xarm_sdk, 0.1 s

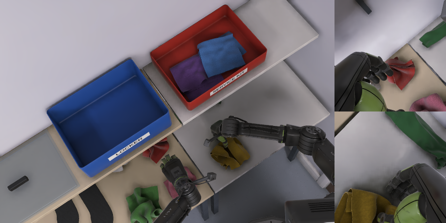R 540 -60 29, -34 0 -94, 94 -2 -34, 35, tips 15 21 124, 21 72 125, 4 71 125, -13 72 122, -28 74 110. L 509 174 171, 21 -2 -98, -97 10 -21, 63, tips 15 -8 124, 21 -85 125, 4 -85 125, -13 -86 121, -28 -88 109. Base. Camera 50 321 1932, 36 -13 -92, -55 -83 -10
right.set_servo_cartesian([539.5, -60.1, 28.8, -160.3, 0.2, 89.0])
right.set_gripper_position(314)
right.move_thumb(14.8, 21.1, 124.4)
right.move_index(21.1, 72.4, 125.2)
right.move_middle(4.0, 70.7, 125.3)
right.move_ring(-12.7, 71.7, 121.6)
right.move_little(-27.9, 73.6, 109.6)
left.set_servo_cartesian([509.1, 174.0, 171.5, -167.9, 0.0, -95.8])
left.set_gripper_position(555)
left.move_thumb(14.7, -7.6, 124.2)
left.move_index(21.0, -85.2, 125.3)
left.move_middle(4.0, -85.5, 125.5)
left.move_ring(-12.7, -86.2, 121.2)
left.move_little(-27.6, -88.2, 109.1)
base.move(0.0, 0.0, 0.0)

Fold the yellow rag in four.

right.set_servo_cartesian([542.8, -60.5, 29.1, -160.6, 0.3, 88.6])
right.set_gripper_position(329)
right.move_thumb(15.1, 21.0, 124.1)
right.move_index(21.2, 72.6, 125.0)
right.move_middle(4.0, 73.2, 125.1)
right.move_ring(-12.7, 72.5, 121.4)
right.move_little(-27.9, 75.0, 109.0)
left.set_servo_cartesian([509.0, 173.8, 171.5, -167.9, 0.0, -95.8])
left.set_gripper_position(556)
left.move_thumb(14.8, -7.7, 124.2)
left.move_index(21.0, -85.8, 125.3)
left.move_middle(4.0, -85.1, 124.7)
left.move_little(-27.2, -87.7, 109.3)
base.move(0.1, 0.0, 0.0)
